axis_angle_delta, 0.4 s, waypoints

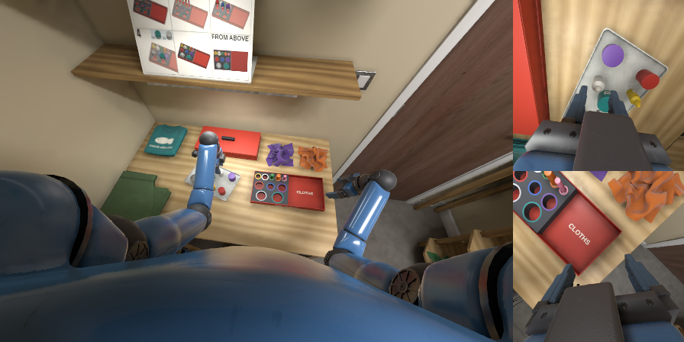R 479 -309 128, 25 35 -91, 82 -57 0, 94. L 537 271 81, 0 0 -100, -100 0 0, 41. Base. Camera 97 9 856, 50 7 -86, 14 -99 0

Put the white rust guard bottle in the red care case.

left position: 0.1 0.0 -4.4
base: 0.0 0.0 0.0
